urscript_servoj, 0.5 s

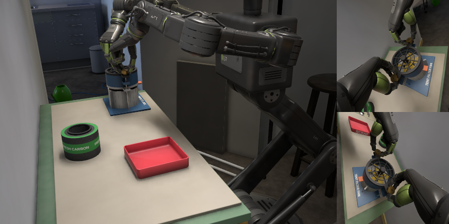R joints 120 62 -107 105 109 -60 -4, 479 -232 169, -2 0 -100, 71 70 -1, 18, tips 16 30 124, 25 63 125, 6 62 125, -10 40 60, -21 40 54. L joints 104 17 -86 98 80 -68 45, 474 -72 170, 0 -1 -100, -76 65 0, 18, tips 14 -31 124, 25 -63 125, 6 -64 125, -10 -40 60, -21 -40 55. Torso joints 334. Base. Camera 672 1103 486, -26 -89 -38, -95 30 -4
servoj([2.0969, 1.0895, -1.8641, 1.8298, 1.8962, -1.0498, -0.0685]) # right
rq_move(208) # right
set_thumb([0.016, 0.030, 0.124]) # right
set_index([0.025, 0.063, 0.125]) # right
set_middle([0.006, 0.062, 0.125]) # right
set_ring([-0.010, 0.040, 0.060]) # right
set_little([-0.021, 0.040, 0.054]) # right
servoj([1.8228, 0.3045, -1.5050, 1.7045, 1.3880, -1.1863, 0.7846]) # left
rq_move(208) # left
set_thumb([0.014, -0.031, 0.124]) # left
set_index([0.025, -0.063, 0.125]) # left
set_middle([0.006, -0.064, 0.125]) # left
set_ring([-0.010, -0.040, 0.060]) # left
set_little([-0.021, -0.040, 0.055]) # left
set_torso([0.334])
set_base([0.000, 0.000, 0.0000])

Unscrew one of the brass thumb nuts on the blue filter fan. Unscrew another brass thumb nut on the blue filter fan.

servoj([1.8670, 0.8571, -1.6653, 1.3476, 2.3484, -1.5610, -1.2613]) # right
rq_move(247) # right
set_thumb([0.017, 0.047, 0.118]) # right
set_index([0.023, 0.052, 0.121]) # right
set_middle([0.006, 0.054, 0.121]) # right
set_ring([-0.010, 0.041, 0.057]) # right
set_little([-0.021, 0.041, 0.051]) # right
servoj([1.9380, 0.0227, -1.5989, 1.5609, 1.3136, -1.7170, 1.8073]) # left
rq_move(247) # left
set_thumb([0.017, -0.049, 0.118]) # left
set_index([0.023, -0.053, 0.122]) # left
set_middle([0.005, -0.056, 0.121]) # left
set_ring([-0.010, -0.040, 0.058]) # left
set_little([-0.021, -0.040, 0.052]) # left
set_base([0.000, 0.000, -0.0001])
